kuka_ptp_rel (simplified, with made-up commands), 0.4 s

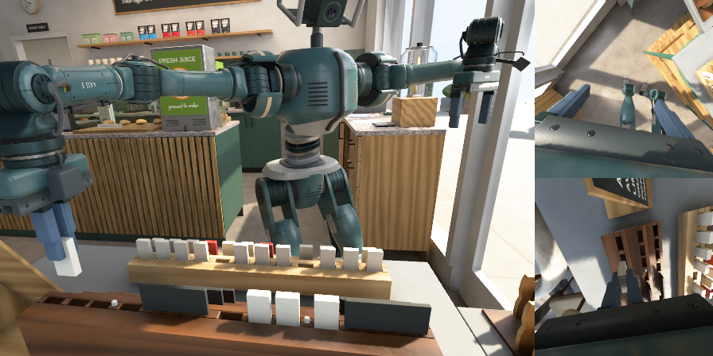R joints 106 77 -112 55 -84 87 -80, 401 -667 216, 0 -1 -100, -83 55 0, 11. L joints 97 60 -80 121 -78 102 -118, 373 238 307, 0 0 -100, 0 -100 0, 110. Torso joints 406. Base. Camera 839 -545 414, -87 38 -30, 42 91 -5

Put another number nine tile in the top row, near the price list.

R: PTP_REL {A1 -6.58, A2 -0.84, A3 -0.58, A4 -1.45, A5 3.92, A6 -6.06, A7 -0.85}
R: GRIP(0.0)
